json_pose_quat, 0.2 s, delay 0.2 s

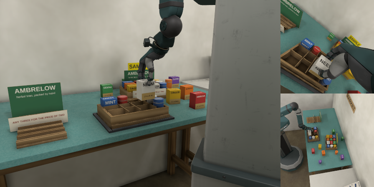R 256 416 166, -10 6 -99, 59 80 -1, 42, tips 15 17 124, 21 73 125, 4 75 125. Base. Camera -478 74 322, 87 43 -25, 44 -90 0
{"arm": {"position": [0.256, 0.416, 0.166], "rotation": [0.055, -0.313, -0.948, -0.014], "gripper": 0.042, "thumb": [0.015, 0.017, 0.124], "index": [0.021, 0.073, 0.125], "middle": [0.004, 0.075, 0.125]}, "base": [0.000, 0.000, 0.000]}

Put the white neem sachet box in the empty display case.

{"arm": {"position": [0.258, 0.416, 0.134], "rotation": [0.054, -0.313, -0.948, -0.014], "gripper": 0.027, "thumb": [0.016, 0.025, 0.123], "index": [0.021, 0.067, 0.124], "middle": [0.004, 0.073, 0.125]}, "base": [0.000, 0.000, 0.001]}
